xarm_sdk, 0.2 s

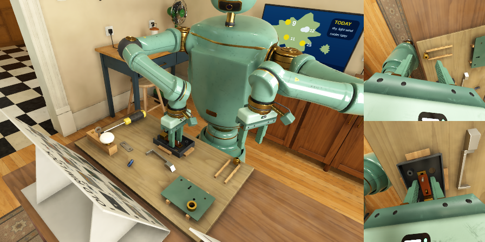R 444 28 35, 0 0 -100, 100 0 0, 31. L 382 276 127, 0 0 -100, 89 -45 0, 60. Base. Camera 938 426 551, -66 -50 -56, -62 78 4
right.set_servo_cartesian([444.1, 28.0, 34.8, 179.9, -0.2, 89.7])
right.set_gripper_position(243)
left.set_servo_cartesian([382.0, 275.6, 127.2, -179.9, 0.0, 63.0])
left.set_gripper_position(460)
base.move(0.0, 0.0, 0.0)

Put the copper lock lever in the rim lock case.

right.set_servo_cartesian([443.7, 28.2, 34.8, 180.1, -0.2, 89.8])
right.set_gripper_position(250)
left.set_servo_cartesian([382.1, 275.4, 127.4, -179.9, 0.0, 63.0])
base.move(-0.2, 0.0, 0.0)
